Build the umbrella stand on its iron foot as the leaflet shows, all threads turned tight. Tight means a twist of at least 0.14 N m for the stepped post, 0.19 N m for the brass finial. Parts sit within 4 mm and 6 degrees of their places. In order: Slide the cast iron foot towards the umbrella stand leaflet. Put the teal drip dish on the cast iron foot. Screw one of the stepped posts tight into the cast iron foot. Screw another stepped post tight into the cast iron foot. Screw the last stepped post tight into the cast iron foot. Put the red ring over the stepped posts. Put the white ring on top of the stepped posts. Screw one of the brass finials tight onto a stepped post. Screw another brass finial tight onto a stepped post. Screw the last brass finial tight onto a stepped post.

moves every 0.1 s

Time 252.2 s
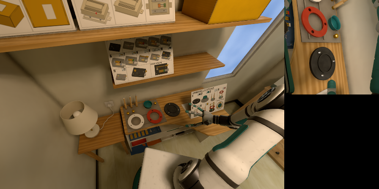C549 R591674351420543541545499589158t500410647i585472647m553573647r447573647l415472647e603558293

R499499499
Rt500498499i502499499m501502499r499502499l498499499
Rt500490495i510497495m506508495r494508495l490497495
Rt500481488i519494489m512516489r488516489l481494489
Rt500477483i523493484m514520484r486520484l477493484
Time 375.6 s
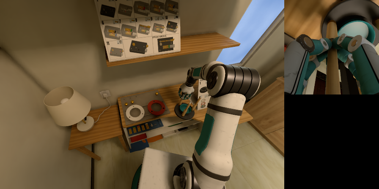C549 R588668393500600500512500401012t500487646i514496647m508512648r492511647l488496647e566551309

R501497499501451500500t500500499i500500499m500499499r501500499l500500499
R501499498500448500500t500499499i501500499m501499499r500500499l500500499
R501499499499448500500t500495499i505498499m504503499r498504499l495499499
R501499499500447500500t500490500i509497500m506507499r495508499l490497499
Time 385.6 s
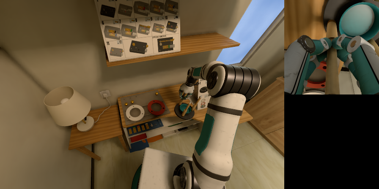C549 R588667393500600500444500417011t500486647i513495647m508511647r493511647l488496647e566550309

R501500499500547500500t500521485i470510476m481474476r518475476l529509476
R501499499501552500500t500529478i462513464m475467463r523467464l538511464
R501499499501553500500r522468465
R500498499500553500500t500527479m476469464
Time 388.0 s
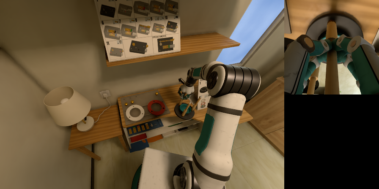C549 R588668392500600500580500440007t500488645i512496646m507509646r494509646l489497646e566550309

R500497499501553500500
R500497499500552500500
R501497500500552501500
R501497499500549500500t500521485i471511476m480476475r516474476l530507476
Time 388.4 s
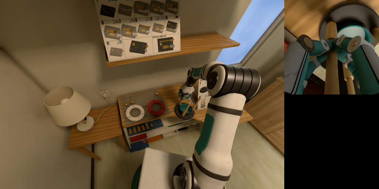C549 R588668392500600500514500401007t500488645i512496646m507509646r494510646l489497646e566551309

R500498499500531500500t500508495i489504493m492491493r506490493l511503493
R500498499501507500500t500499500i501500500m501500500r501500500l501500500
R501499499501479500500r500501500l499500500
R501499499500458500500m500500499
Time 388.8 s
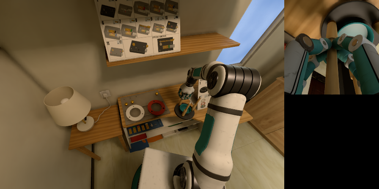C549 R588668393500600500519500402012t500486646i514496647m509511647r493512647l487496647e566550309

R501499499500449500500t500500499i500500499m500500499r500500499l500500499
R500500499500448500500t500497499i502499499m501501499r499501499l498500499
R500500499500448500500t500492500i507497500m504506499r496505499l493498499
R501499499500447500500t500491501i508497500m506508499r494508499l490497499
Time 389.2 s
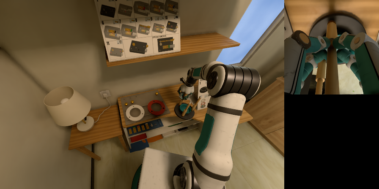C549 R588668393500600500583500444020t500481645i517494646m511514646r490514646l484495645e566551309

R501499498500447500500t500494501i506498501m505506500r495506500l493497501
R500499498500447500500t500498501m502503501r497503501l496499501
R500499499500447500500
R501499499500448500500r500500501
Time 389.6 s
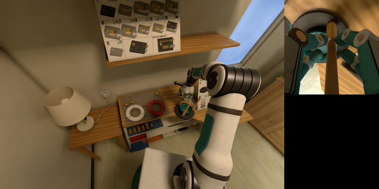C549 R588668393500600500598500521031t500477647i521493646m514519646r486519646l478493646e566550309

R501499499500448500500
R500499499500447500500
R500499499500447500500
R501499499500448500500
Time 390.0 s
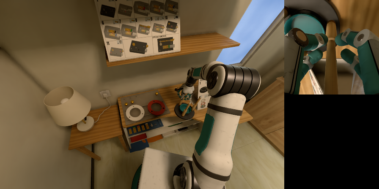C549 R588668393500600500554500584030t500477647i521493646m514519646r486519647l478493646e566550309

R501499499500448500500
R500499499500447500500
R500499499500447500500
R500499498500448500500
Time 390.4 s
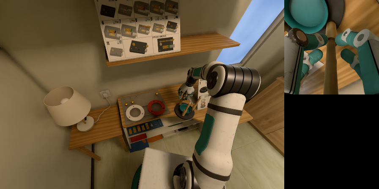C549 R588668393500600500477500597030t500477647i521493646m514519646r486519647l478493646e566550309

R501499498500448500500
R501499499500447500500
R501499499500447500500
R500499499500448500500
